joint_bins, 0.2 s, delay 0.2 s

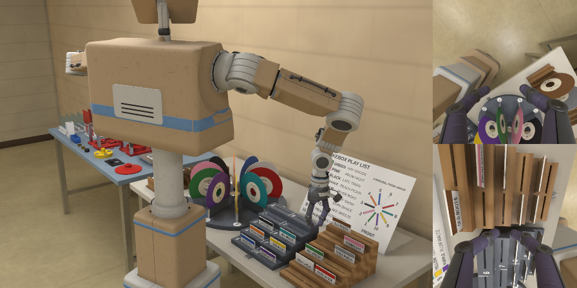R joints 54 59 -98 91 -50 -18 -43, 281 -415 153, 0 0 -100, -94 34 0, 18, tips 0 -17 146, 0 17 147. L joints 65 73 -79 117 -82 -9 -12, 266 416 311, -5 -3 -100, 82 58 -6, 52, tips 0 34 146, 0 -34 146. Torso joints 738. Base. Camera -1020 -877 880, 79 53 -31, 55 -83 -1

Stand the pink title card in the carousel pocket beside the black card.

124 133 127 98 138 150 102 37 128 128 128 128 128 128 128 128 128 128 128 128 128 106 128 128 128 128 128 128 128 128 128 128
